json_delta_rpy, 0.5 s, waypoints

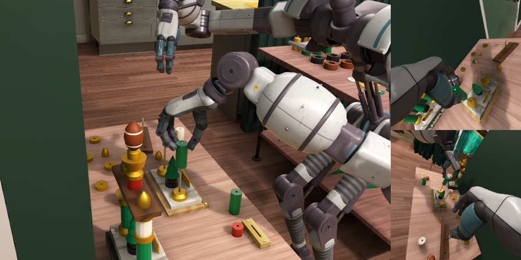R 654 -182 295, 0 0 -100, 58 82 0, 47, tips 21 24 153, 34 91 155, 9 92 155. L 739 148 199, 0 -4 -100, -86 51 -2, 23, tips 22 -35 153, 34 -76 155, 9 -79 154. Base. Camera 1096 944 698, -39 -79 -47, -91 41 6

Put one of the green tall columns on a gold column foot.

{"right": {"position": {"x": 0.0, "y": 0.1, "z": 0.2}, "thumb": {"thumb_x": -0.1, "thumb_y": 0.1, "thumb_z": 0.0}, "index": {"index_x": 0.0, "index_y": -0.6, "index_z": 0.0}, "middle": {"middle_x": 0.0, "middle_y": -0.6, "middle_z": 0.0}}, "left": {"position": {"x": -0.6, "y": -0.3, "z": -69.6}, "rotation": {"roll": -0.1, "pitch": -0.1, "yaw": 0.0}, "grip": 0.06, "thumb": {"thumb_x": 1.8, "thumb_y": -10.7, "thumb_z": -2.7}, "index": {"index_x": -0.6, "index_y": 7.1, "index_z": -2.1}, "middle": {"middle_x": -0.2, "middle_y": 3.8, "middle_z": -1.3}}, "base": {"forward": 0.1, "left": 0.0, "turn_left": 0.0}}
